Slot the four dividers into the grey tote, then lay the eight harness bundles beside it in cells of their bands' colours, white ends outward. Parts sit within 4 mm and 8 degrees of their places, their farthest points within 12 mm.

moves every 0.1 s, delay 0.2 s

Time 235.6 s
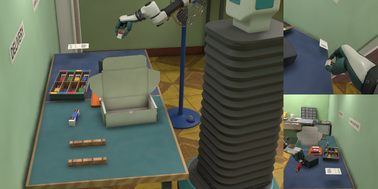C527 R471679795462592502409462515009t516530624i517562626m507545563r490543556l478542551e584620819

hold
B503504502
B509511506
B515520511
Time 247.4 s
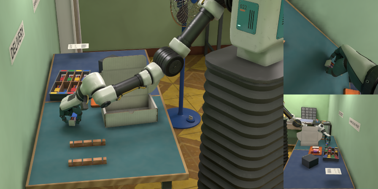C527 R428708612499597525401496510017t515523624i515567626m506544574r490540566l479539559e527650625

Rt500504500i501494500
Rt500504499i501495498
Rt501512497i502487495m500500497r500500498l500501498
Rt502520494i503481492r500500497l501500497
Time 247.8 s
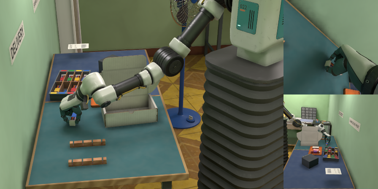C527 R428708612499597525401496510012t515526625i516562626m506544574r490540566l479539559e527650625

Rt502522493i503480492m500500497l501501497
Rt502522493i503480492m500500497r500500497l501501498
Rm500500497r500500497l500500498
Rm500500497l500500498
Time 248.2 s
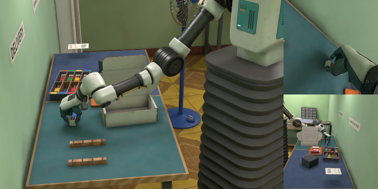C527 R428708612499597525401496510010t515527624i516560625m506544572r490540563l479539557e527650625

Rm500500497r500500497l500500498
hold
Rm500500497r500501497l500501498
hold
Rm500500497l500501498
Rm500500497r499501498
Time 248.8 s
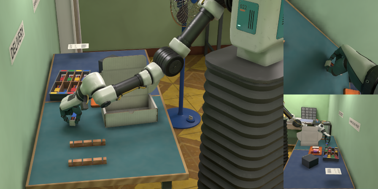C527 R428708612499597525401496510010t515528624i516560625m506544567r490540559l479540553e527650625

hold
hold
R501492500
R501484500
R501471500
